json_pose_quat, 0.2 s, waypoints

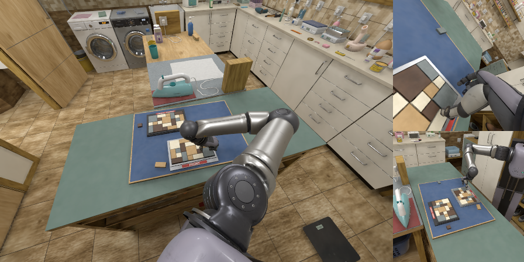R 228 -381 58, 3 3 -100, -70 -71 -5, 39, tips 13 4 105, 12 74 105, 5 36 62, -8 34 55. Base. Head -57 52. Camera 91 -65 632, 34 -51 -79, -84 -55 0
{"arm": {"position": [0.228, -0.381, 0.058], "rotation": [0.021, -0.925, 0.379, -0.008], "gripper": 0.039, "thumb": [0.013, 0.004, 0.105], "index": [0.012, 0.074, 0.105], "middle": [0.005, 0.036, 0.062], "ring": [-0.008, 0.034, 0.055]}, "base": [0.000, 0.000, 0.000], "head": [-0.990, 0.910]}

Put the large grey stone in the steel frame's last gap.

{"arm": {"position": [0.228, -0.381, 0.060], "rotation": [0.021, -0.925, 0.379, -0.007], "thumb": [0.013, 0.005, 0.105], "index": [0.013, 0.074, 0.105]}}
